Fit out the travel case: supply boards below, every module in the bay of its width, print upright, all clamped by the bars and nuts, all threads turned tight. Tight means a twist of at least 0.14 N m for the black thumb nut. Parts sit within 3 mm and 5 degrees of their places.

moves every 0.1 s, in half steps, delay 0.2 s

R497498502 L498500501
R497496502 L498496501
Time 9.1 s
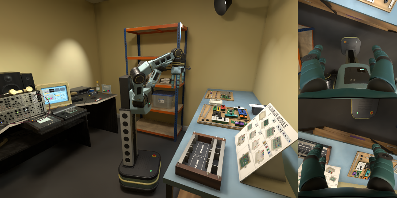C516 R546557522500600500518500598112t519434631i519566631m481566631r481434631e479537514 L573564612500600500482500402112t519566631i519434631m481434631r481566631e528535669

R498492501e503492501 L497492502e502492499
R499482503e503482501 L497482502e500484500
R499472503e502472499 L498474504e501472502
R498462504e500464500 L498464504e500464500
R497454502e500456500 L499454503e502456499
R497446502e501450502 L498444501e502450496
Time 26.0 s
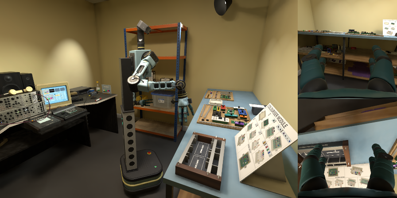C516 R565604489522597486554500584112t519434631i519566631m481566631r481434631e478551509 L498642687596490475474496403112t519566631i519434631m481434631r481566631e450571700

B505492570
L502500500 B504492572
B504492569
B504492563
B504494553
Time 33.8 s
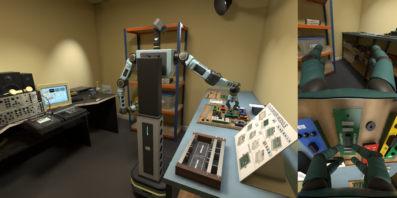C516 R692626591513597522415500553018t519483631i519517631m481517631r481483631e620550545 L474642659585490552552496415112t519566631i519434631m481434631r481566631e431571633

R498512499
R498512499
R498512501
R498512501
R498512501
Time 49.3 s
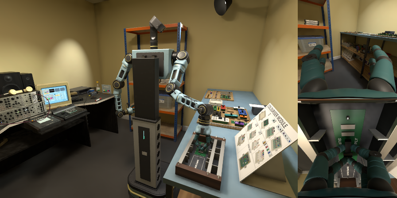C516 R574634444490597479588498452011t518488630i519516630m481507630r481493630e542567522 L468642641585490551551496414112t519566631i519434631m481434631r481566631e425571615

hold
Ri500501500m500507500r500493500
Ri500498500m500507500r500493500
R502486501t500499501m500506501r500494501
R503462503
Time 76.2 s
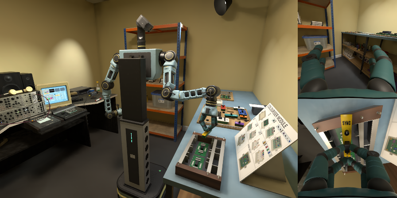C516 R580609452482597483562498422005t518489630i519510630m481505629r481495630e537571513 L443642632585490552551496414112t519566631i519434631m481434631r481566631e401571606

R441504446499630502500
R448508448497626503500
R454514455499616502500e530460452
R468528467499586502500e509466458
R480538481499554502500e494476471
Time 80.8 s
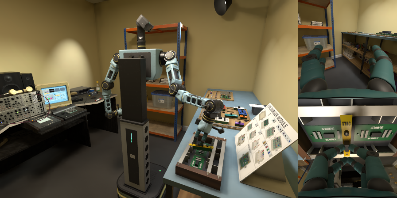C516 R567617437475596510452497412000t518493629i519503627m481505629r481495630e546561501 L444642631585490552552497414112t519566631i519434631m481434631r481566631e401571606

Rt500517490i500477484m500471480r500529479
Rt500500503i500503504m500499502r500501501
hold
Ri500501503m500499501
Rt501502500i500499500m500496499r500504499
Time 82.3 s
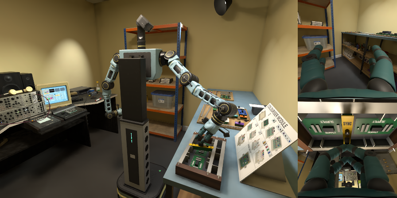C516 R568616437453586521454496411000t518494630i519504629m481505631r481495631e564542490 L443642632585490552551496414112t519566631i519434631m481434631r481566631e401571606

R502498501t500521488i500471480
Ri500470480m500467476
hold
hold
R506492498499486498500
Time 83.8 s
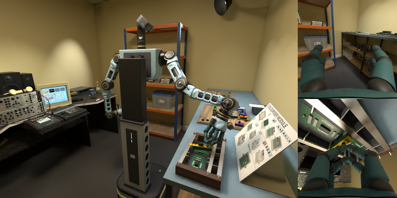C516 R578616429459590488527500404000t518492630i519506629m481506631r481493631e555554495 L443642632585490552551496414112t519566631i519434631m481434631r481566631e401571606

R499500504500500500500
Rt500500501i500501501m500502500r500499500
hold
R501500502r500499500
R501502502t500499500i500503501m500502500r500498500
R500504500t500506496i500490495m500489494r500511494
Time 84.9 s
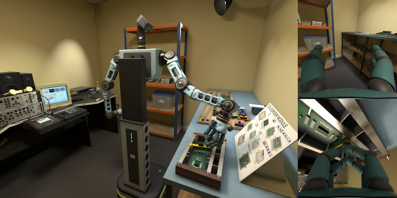C516 R579618429459591488529500404000t518494629i519504629m481505629r481495629e556553495 L443642632585490552551496414112t519566631i519434631m481434631r481566631e401571606

R501508502t500497501i500503500m500502500r500499500
R501510502i500503501m500501500r500499500
R501512502
R501514502t500507497i500491496m500487494r500512494
R501516502t500516492i500479488m500476486r500524485
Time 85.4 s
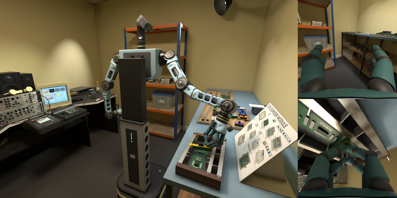C516 R579619429460591487529500404000t518492629i519505628m481508629r481493629e556553495 L443642632585490552551496414112t519566631i519434631m481434631r481566631e401571606

R501518502t500519489i500474483m500471481r500529480
R500518500r500528481
R502508499t501518490i500475483r500528481
R499504502i500475483
R499504502m500472481
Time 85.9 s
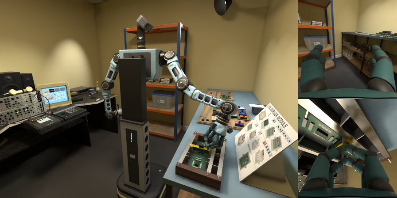C516 R579622428459591488529500404000t518494628i519504627m481505628r481495629e557553495 L444642632585490552551496414112t519566631i519434631m481434631r481566631e401571606

Ri500474483r500529481
R501502502t500519490
Rm500471481
Rt500513494i500481489m500479488r500522487
Rt500507497i500490495m500488494r500512493
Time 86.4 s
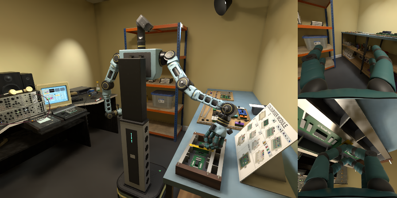C516 R579622428459591488529500404000t519494629i519504628m481505629r481495629e558553495 L443642632585490552551496414112t519566631i519434631m481434631r481566631e401571606

Rt499500500i500499500m500498499r500503499
Rt500498501i500502501m500501500r500499500
Ri500502501
R499492502t500498500i500503500m500501499r500499499
R499482502t500495500i500506501m500505500r500495500
R499468502t500492501i500510501m500510501r500490501
R499454502t500492501i500510502m500511502r500489502
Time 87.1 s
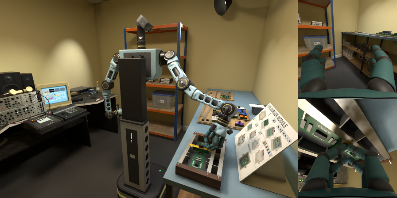C516 R579621429459591488529500404002t518490630i519508629m481508629r481492630e557553495 L443642632585490552551496414112t519566631i519434631m481434631r481566631e401571606

R499450502m500507501r500492501
R501454502
R501466502i500501500r500499500
Rt500501500
Rt500501500m500499500r500501500
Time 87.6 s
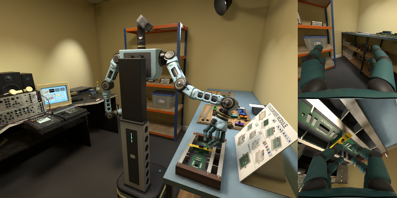C516 R579612428460591487529500404019t518482631i519517631m481518631r481482631e553554495 L443642632585490552551496414112t519566631i519434631m481434631r481566631e401571606

hold
hold
R510500522500486500500i500499500r500501500
R525502545499472498500
R544504575501452498500
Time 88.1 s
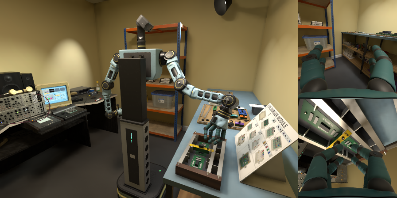C516 R580612430460591486533500406018t518483631i519517631m481517631r481483631e553554495 L443642632585490552551496414112t519566631i519434631m481434631r481566631e401571606

R557506600503438497500
R568508618505426496500
R573510629505420496500
R579512634507418496500
R581512635507416496500
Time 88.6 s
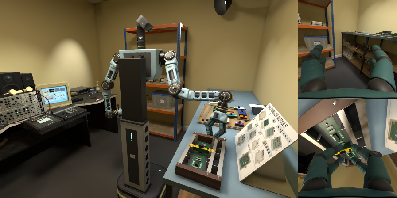C516 R593613451473592470573500432017t518483631i519516631m481517631r481483631e543565505 L443642632585490552552496414112t519566631i519434631m481434631r481566631e401571606

R580510633510416497500
R581510635510416497500
R581510635508416498500
R583510637508416500500
R583510637508416500500
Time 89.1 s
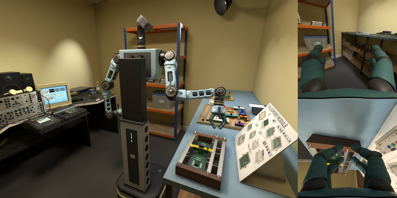C516 R611615479495593465599500487017t518483631i519516631m481517631r481483631e538569511 L443642632585490552551496414112t519566631i519434631m481434631r481566631e401571606

R584510639509416502500
R584510639509416502500
R585510641509414502500e549502511
R583510641509414502500e558500513
R581510642507416502500
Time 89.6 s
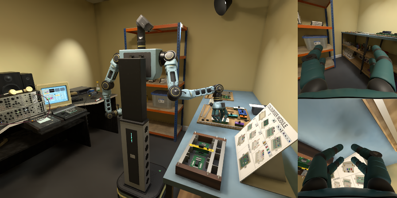C516 R629617508513595472588501547017t518483631i519516631m481517631r481483631e545570512 L443642632585490552551496414112t519566631i519434631m481434631r481566631e401571606

R578510638507418502500
R573508629505424503500
R560506606505436503500
R545504581503452503500
R526502549502470501500
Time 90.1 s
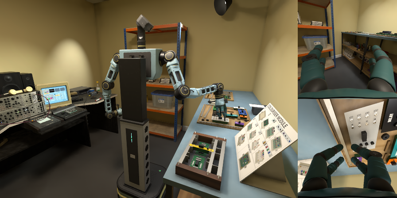C516 R644619533522596484555501584017t518483631i519516631m481517631r481483631e560569515 L443642632585490552551496414112t519566631i519434631m481434631r481566631e401571606

hold
hold
R500498500
hold
hold
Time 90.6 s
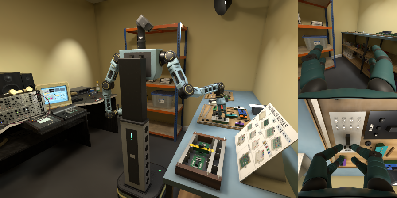C516 R647619540523597488543501590017t518483631i519516631m481517631r481483631e564568517 L443642632585490552551496414112t519566631i519434631m481434631r481566631e401571606

hold
hold
hold
R498500499
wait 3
R500512500
R500524500502500499500
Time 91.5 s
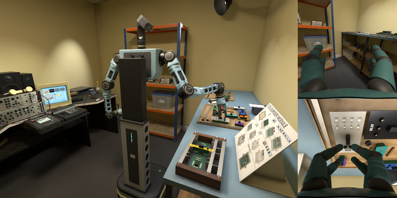C516 R647620539523597488543500590017t518483631i519516631m481517631r481483631e564568516 L443642632585490552551496414112t519566631i519434631m481434631r481566631e401571606

R500532500
R498532501
R498530501
R498526501500500500500
hold
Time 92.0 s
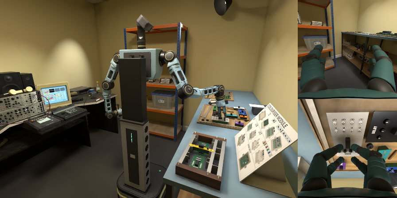C516 R647626539523597489543500590017t518483631i519516631m481517631r481483631e563569517 L443642632585490552551496414112t519566631i519434631m481434631r481566631e401571606

hold
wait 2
Rt500505500i500495500m500496500r500505500
hold
Rt500505500m500496500
Rt500505500i500501500m500496500r500505500
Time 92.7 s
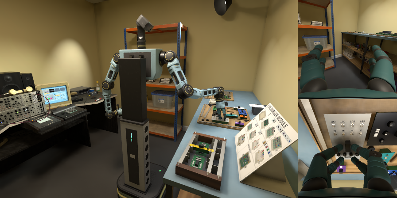C516 R647628539523597489543500590012t518486631i519514631m481515631r481486631e563569518 L443642632585490552551496414112t519566631i519434631m481434631r481566631e401571606

Rt500505500m500496500r500505500
Rt500500499m500496500
Rt500499499m500496500r500505500
Rm500496500r500505500
Rm500496500
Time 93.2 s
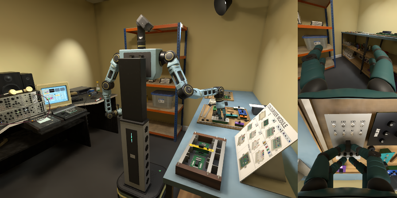C516 R647628539523597489543500590011t518489631i519516631m481510631r481492631e563569518 L443642632585490552551496414112t519566631i519434631m481434631r481566631e401571606

Ri500499500m500496500
R498500501t500508497i500486495m500488494r500512494
Rt500516492i500474487m500476486r500524485
Rt500522488i500467479m500469477r500532476
Ri500468480m500470478
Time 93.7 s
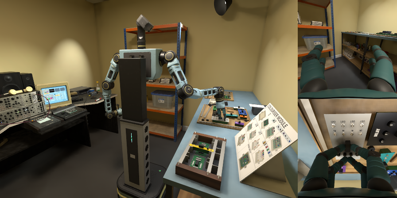C516 R647628539523597489543500590007t518490630i519513631m481506631r481495631e563569518 L443642632585490552551496414112t519566631i519434631m481434631r481566631e401571606

R500484500m500470479
R500460500i500469481r500531478
R490434486
R473420464
R450424431500502500500
R429438401
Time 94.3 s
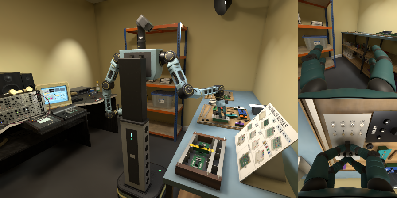C516 R646619537523597489543500590005t519490630i519512630m481506630r481496631e562568515 L444642632585490552551496414112t519566631i519434631m481434631r481566631e401571606

R414452378502504501500
R407462368
R404470365e386474457
R404474365500502500500
R404478365
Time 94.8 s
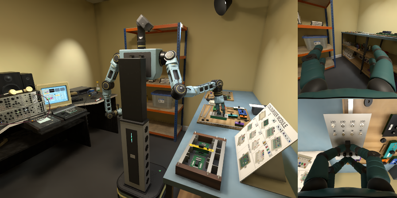C516 R631609516523597490545498589005t518490629i519512630m481506630r481496631e542563503 L443642632585490552551496414112t519566631i519434631m481434631r481566631e401571606

R404482365500504500500
R404486365e409472500
R404492365500504500500e420482512
R405500366e431482513
R405506366498504501500e447490517
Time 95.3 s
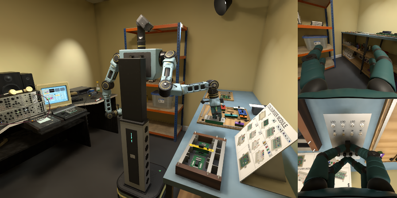C516 R609606485524597491546497589005t518490629i519512630m481506630r481496631e520557501 L443642632585490552551496414112t519566631i519434631m481434631r481566631e401571606

R405510366e460490513
R406512368500504500500e475498513
R412516377e488500508
R423522393e496500501
R443530420
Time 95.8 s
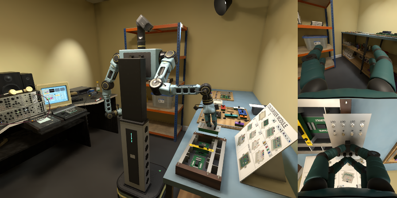C516 R590607459524597491548496588005t518490629i519512630m481506630r481496631e512555503 L443642632585490552551496414112t519566631i519434631m481434631r481566631e401571606

R466542451
R483540478
hold
R501512502
hold
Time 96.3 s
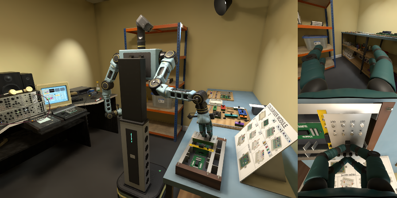C516 R580615445524597491548496588005t518490629i519512630m481506630r481496631e513556503 L443642632585490552551496414112t519566631i519434631m481434631r481566631e400571606

hold
hold
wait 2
R503496503
hold
hold
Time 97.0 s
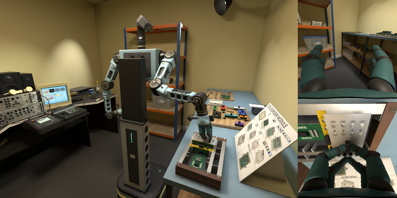C516 R580616445524597491548497587005t518490629i519512630m481506630r481496631e513556503 L443642632585490552551496414112t519566631i519434631m481434631r481566631e401571606

R501498504
hold
Rt500519490i500468480
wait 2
R496500499502502499500
R493502498504502499500
R493504496
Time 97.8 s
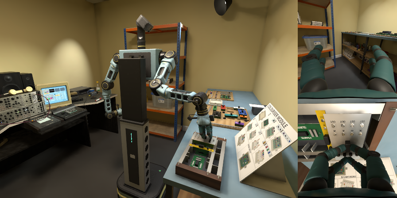C516 R581616445524597491548496587005t518490629i519512630m481506630r481496631e513556503 L443642632585490552551496414112t519566631i519434631m481434631r481566631e401571606

R496508499
R498510501
R501512502
R501512502
R501512502
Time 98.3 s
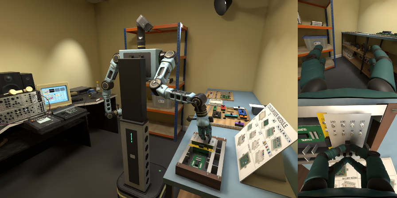C516 R579618444524597492549495587005t518490629i519512630m481506630r481496631e513556503 L443642632585490552551496414112t519566631i519434631m481434631r481566631e401571606

R501512502
R501512502
R501512502
R501512502
R501510502
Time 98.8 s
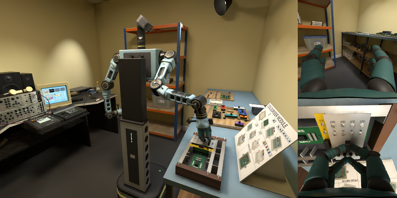C516 R579621444524597492549495587005t518490629i519512630m481506630r481496631e514557503 L443642632585490552551496414112t519566631i519434631m481434631r481566631e401571606

R501508502
R501506502
R501506502
R501504502
hold
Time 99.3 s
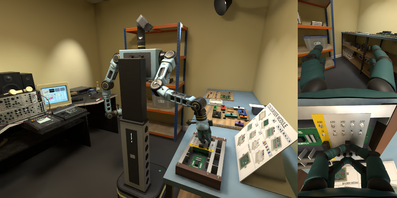C516 R579623444524597492549495587005t518490629i519512630m481506630r481496631e515558504 L443642632585490552551496414112t519566631i519434631m481434631r481566631e400571606

R501502502
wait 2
Rt500510496i500483492m500484491r500517491
R501498502t500501500i500501500m500499500r500499500
R501498502500502500500t500498500i500502500m500502500r500498500
Rt500496500i500504500m500504500r500496500
Rt500496500
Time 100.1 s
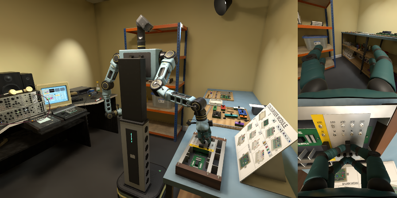C516 R579623444524597492549495587009t518489630i519515631m481507631r481494631e514557504 L443642632585490552551496414112t519566631i519434631m481434631r481566631e401571606

Rt500497500m500503500
Rt500499500i500499500m500506500r500492500
Rt500499501i500499500m500506500
R504488505500498500500t500499501
R507464511500496500500t500498501
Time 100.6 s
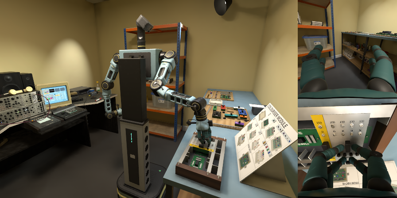C516 R579623444524597492550495587014t518485630i519516631m481513631r481487631e514558504 L443642632585490552551496414112t519566631i519434631m481434631r481566631e400571606

R524452535500488500500i500501500r500498500
R549458572498474501500e494502508
R574476608499460502500e504512513
R588492631500452500500e514520513
R595500642500450500500e524522510
